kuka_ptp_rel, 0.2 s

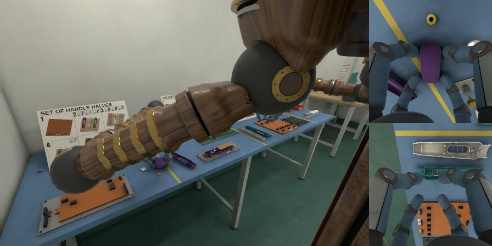R joints 74 74 -88 108 75 -97 70, 611 -452 929, 0 0 -100, 80 -60 0, 48, tips 0 -34 179, 34 0 179, 0 34 179, -34 0 179. L joints 68 62 -97 114 61 -95 -15, 581 317 819, 0 -1 -100, -49 87 -1, 69, tips 0 44 179, 44 0 179, 0 -44 179, -44 0 179. Torso joints 323. Base. Camera -125 494 1339, 84 -38 -39, -40 -91 2

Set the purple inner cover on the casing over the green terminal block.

R: GRIP(48.2)
L: GRIP(60.4)
L: SET_thumb({thumb_x 0.0, thumb_y -3.8, thumb_z 0.0})
L: SET_index({index_x -3.2, index_y 0.0, index_z 0.1})
L: SET_middle({middle_x 0.0, middle_y 3.2, middle_z 0.0})
L: SET_ring({ring_x 3.2, ring_y 0.0, ring_z 0.0})
